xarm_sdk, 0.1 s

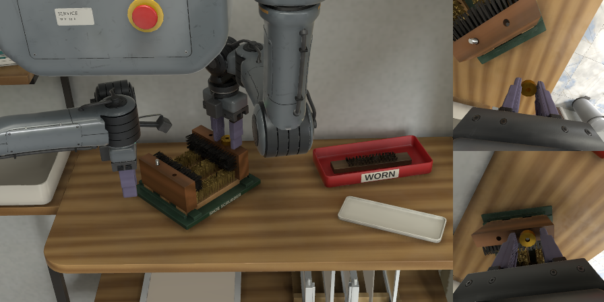R 386 -107 116, 0 0 -100, -63 -77 0, 44. L 201 86 121, 0 0 -100, -98 -19 0, 29. Base. Camera -925 -236 985, 82 8 -57, 7 -100 -5
right.set_servo_cartesian([386.3, -106.9, 115.6, 179.8, -0.1, -39.2])
right.set_gripper_position(394)
left.set_servo_cartesian([200.6, 85.6, 121.0, -179.9, 0.0, -79.2])
left.set_gripper_position(260)
base.move(0.0, 0.0, 0.0)

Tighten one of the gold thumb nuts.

right.set_servo_cartesian([387.1, -106.4, 115.6, 179.8, -0.1, -18.4])
left.set_servo_cartesian([223.6, 77.7, 137.3, -180.1, 0.1, -59.8])
left.set_gripper_position(0)
